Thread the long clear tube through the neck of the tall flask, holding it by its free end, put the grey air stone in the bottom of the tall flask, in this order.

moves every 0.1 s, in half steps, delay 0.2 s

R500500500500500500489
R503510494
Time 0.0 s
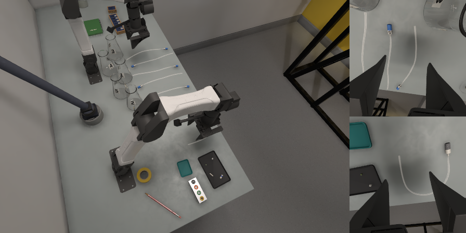C562 R530684327499600500459499591075 L448678453499600499459501591075

R506526487500502500488
R510542479500504500500
R513550474500504500489
R515550472500504500500
R513546476500504500500
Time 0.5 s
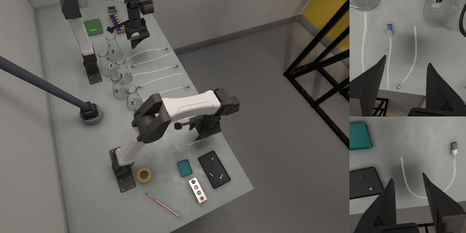C562 R532690324499600500461500592041 L448678453499600499459501591075

R508536481
hold
hold
hold
R499520504500506500500
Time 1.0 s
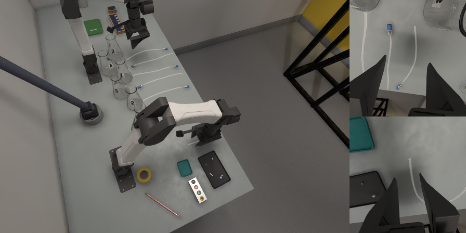C562 R534696320500600500464500593041 L448678453499600499459501591075

R498536510500512500500
R497546508498512500500
R497548508498508500495
R497540506
R498532502
hold
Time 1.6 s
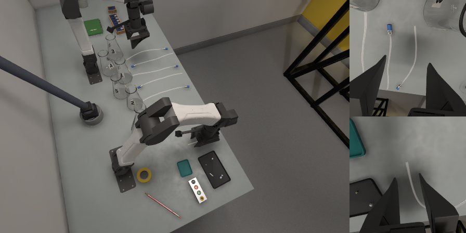C562 R533705322501600500470500595036 L448678453499600499459501591075

R498510502500500502500
R498510500500500502464
hold
hold
hold
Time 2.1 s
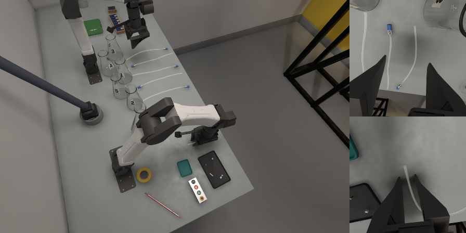C562 R533706322500600501470499595004 L448678453499600499459501591075

R498510500
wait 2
R497496504498494498500
R492478509499486494500
R489456514498476487500
R489438516499470482500
R488424520500464478500
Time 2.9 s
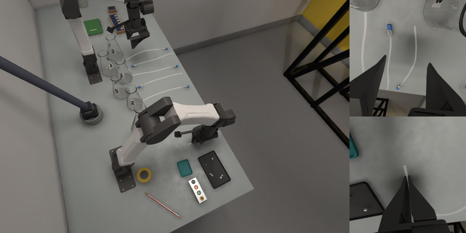C562 R532704323502600500464501593003 L448678453499600499459501591075

R484418519498462475500
R480414519499458473500
R479412516497456473500
R477406516498456469500
R475404516500456467500
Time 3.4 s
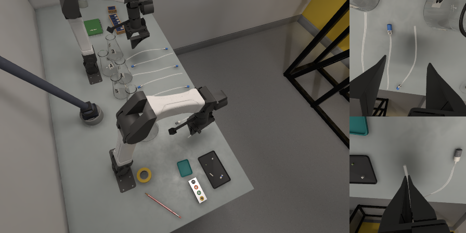C562 R529685329522597504438511578003 L448678453499600499459501591075

R475402514502458466500
R477400514503460464500
R474398511503460460500
R472402509506462458500
R474402507508464459500
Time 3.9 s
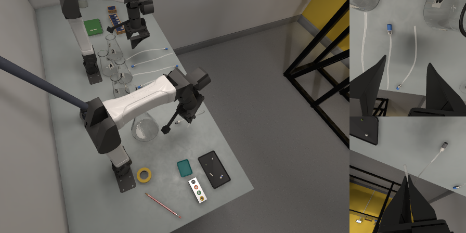C562 R524660333546587518420531552003 L448678453499600499459501591075

R478400510508466457500
R480396511508468455500
R482396509509470453500
R484392507509472451500
R487390506511476451500
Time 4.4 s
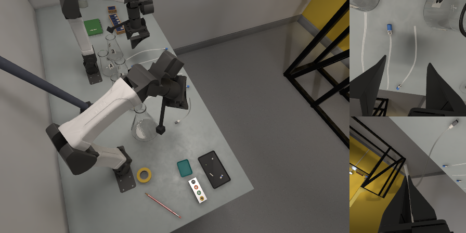C562 R518635336565565540424557531003 L448678453499600499459501591075

R487390504509480451500
R489386502509482451500
R486382497509482449500
R481378494512482447500
R469378494514480448500
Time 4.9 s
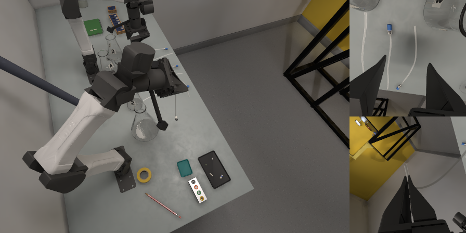C562 R515608337576532557448582524003 L448678453499600499459501591075

R458380496514478448500
R450386497511478449500
R443396498509478451500
R442406495507478452500
R444416494507480452500
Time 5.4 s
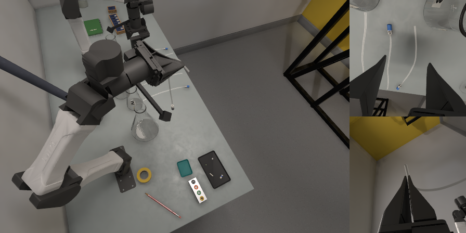C562 R506580336571494570483595526003 L448678453499600499459501591075

R445428492506482456500
R444440494505482460500
R445454492503482464500
R449466491502484468500
R453476491501486474500
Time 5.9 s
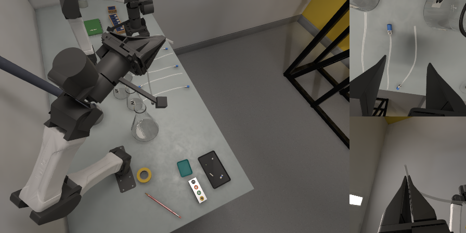C562 R493562335552468579514595529003 L448678453499600499459501591075

R457482488502488480500
R473490493502492488500
hold
R493500505500496498500
hold
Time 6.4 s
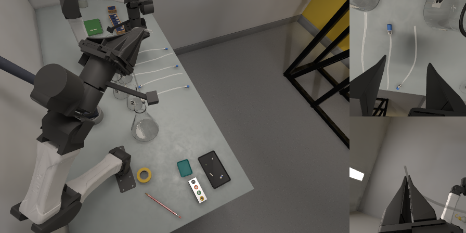C562 R484558332540460583527591531003 L448678453499600499459501591075

hold
hold
hold
hold
hold
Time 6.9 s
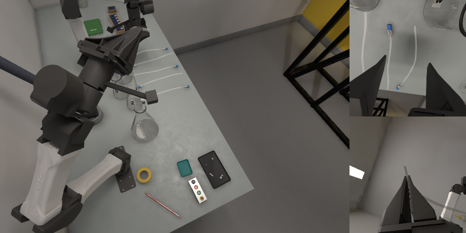C562 R484558333539460583527591531003 L448678453499600499459501591075

R489500496505494497500
R477502492509488496500
R469506490512486492500
R471508491514486492500
R475510491516486493500
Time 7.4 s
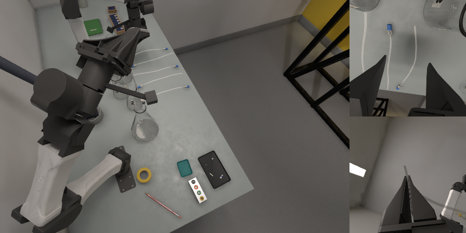C562 R481559332534457583527590535003 L448678453499600499459501591075

R481512492515490495500
R489514496511494498500
R492516497508496499500
R499520496
R502526498500500502500
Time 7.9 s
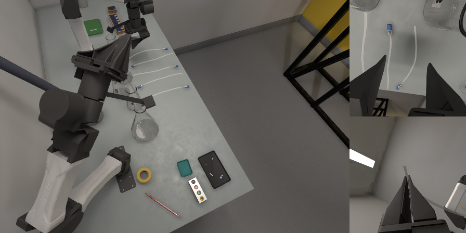C562 R477562331526448581528585545003 L448678453499600499459501591075

R506532501493502505500
R509536504487504506500
R513546508480506509500
R514554513474506509500
R515566517463506512500
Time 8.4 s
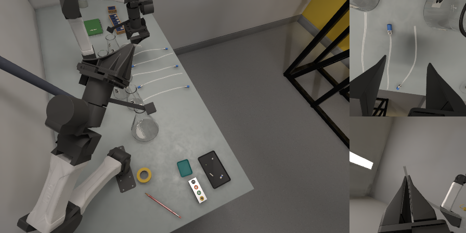C562 R479570331530453583526588540003 L448678453499600499459501591075

R511574516457506512500
R508576514455504512500
R504584509451502513500
R503588505448500515500
R498588502446498517500
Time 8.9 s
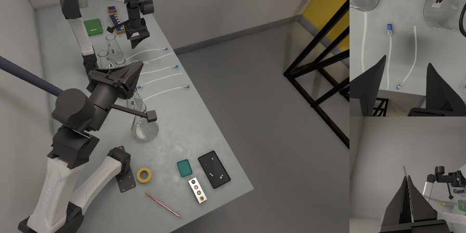C562 R482588335538486591514599509003 L448678453499600499459501591075

R495586493448498519500
R495580483451500522500
R496576479457504525500
R500570480460508527500
R510564479466514530500
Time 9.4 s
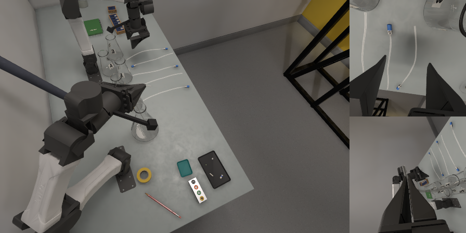C562 R481610333535533588494594467003 L448678453499600499459501591075

R518560479472520533500
R525556476477530535500
R528556469481538535500
R532562457486544534500
R534568449488548534500
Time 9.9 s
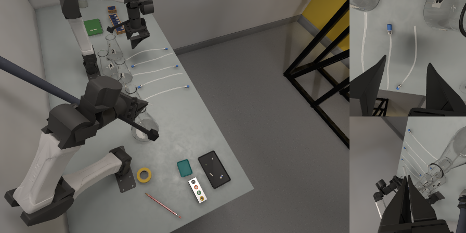C562 R484626329533563571462577449003 L448678453499600499459501591075

R524582447489548537500
R511590451493546539500
R497590459499542540500
R487580469503538537500
R484566479506530532500
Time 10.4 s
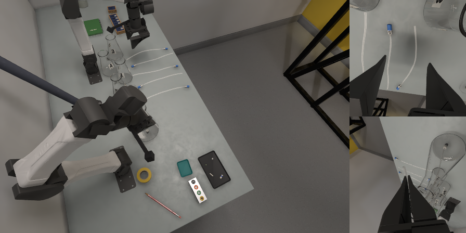C562 R489644317535578553426557465003 L448678453499600499459501591075

R484546487508522524500
R491524492506514513500
hold
hold
hold
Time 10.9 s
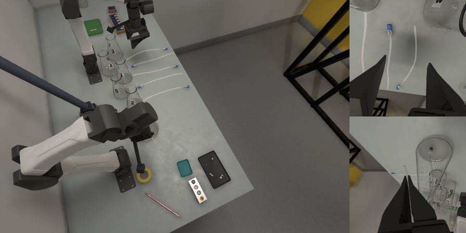C562 R486656314527581551410541483003 L448678453499600499459501591075

R498502498498500498523
hold
hold
hold
R503492492498504498526
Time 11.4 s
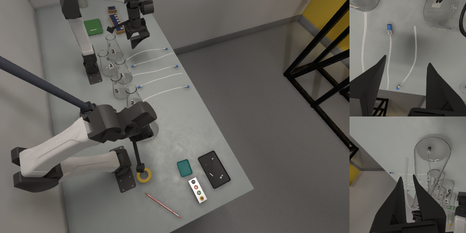C562 R486656314527581552410541483026 L448678453499600499459501591075

R508480487497510495500
R512462480498516491526
R515450474498520489500
R513448472498520489500
R511454474498520491500
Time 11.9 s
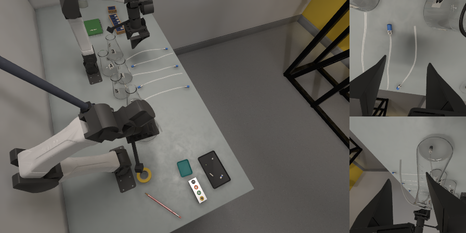C562 R488651312533581549411544489075 L448678453499600499459501591075

R508464479497516493500
hold
R501494494
hold
hold
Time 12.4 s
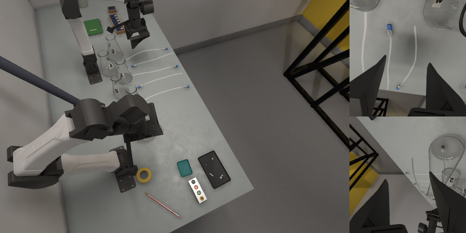C562 R490643307544579544413549498075 L448678453499600499459501591075

hold
hold
hold
hold
hold
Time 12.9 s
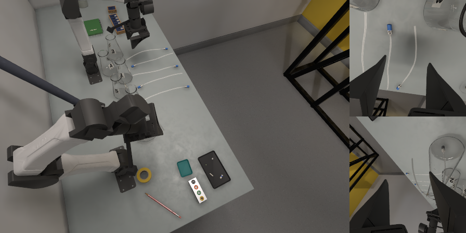C562 R490643307544579544413549498075 L448678453499600499459501591075

hold
hold
hold
hold
hold
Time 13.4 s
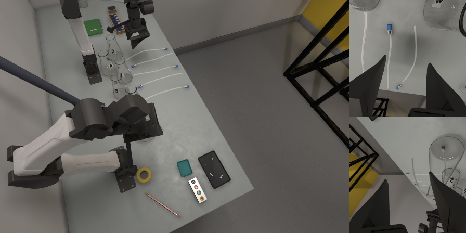C562 R490643307544579544413549498075 L448678453499600499459501591075

hold
hold
hold
hold
hold
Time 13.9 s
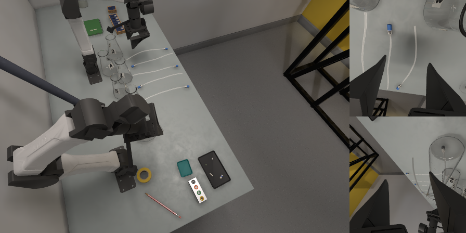C562 R490643307544579544413549498075 L448678453499600499459501591075

hold
hold
hold
hold
hold
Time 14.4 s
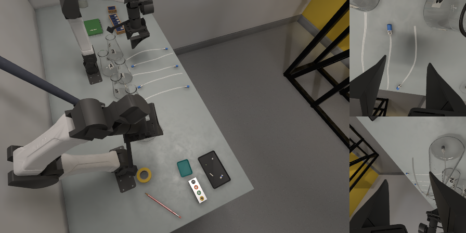C562 R490643307544579544413549498075 L448678453499600499459501591075

done
